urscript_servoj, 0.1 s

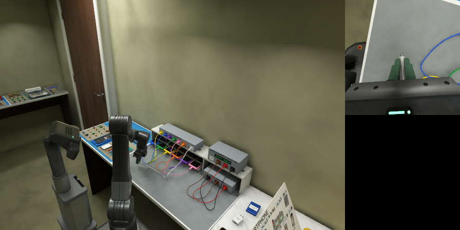R joints -43 26 94 17 55 -77, 394 301 56, -9 25 -96, 94 35 0, 10. Torso joints 324. Base. Camera -323 -737 1013, 65 63 -43, 70 -71 1
servoj([-0.7524, 0.4618, 1.6321, 0.2994, 0.9584, -1.3379])
rq_move(231)
set_torso([0.324])
set_base([0.000, 0.000, 0.0000])

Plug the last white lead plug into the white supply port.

servoj([-0.7371, 0.3143, 1.7682, 0.2899, 0.9373, -1.1825])
rq_move(254)
